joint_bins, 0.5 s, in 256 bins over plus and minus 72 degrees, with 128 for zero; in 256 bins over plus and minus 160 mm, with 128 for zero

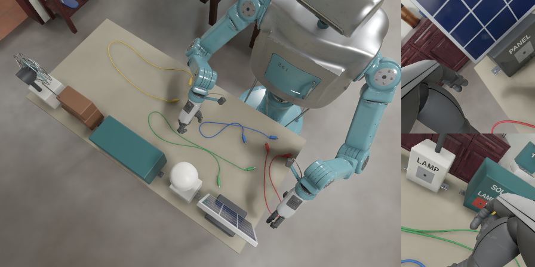R joints 37 30 -21 126 21 -100 50, 521 -214 841, 4 16 -99, 97 -24 0, 41, tips 15 4 125, 16 77 110, 6 44 75. L joints 53 22 -22 105 22 -99 26, 601 218 871, 0 0 -100, -100 0 0, 96, tips 15 12 123, 21 -106 124, 4 -106 125. Torso joints 203. Base. Camera 828 29 1841, -29 -18 -94, -57 82 1

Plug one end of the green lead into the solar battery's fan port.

134 97 105 106 88 136 174 57 129 141 114 129 122 128 128 128 128 128 128 128 128 128 128 128 255 128 128 128 128 128 128 128 128 128 128 128 128 128
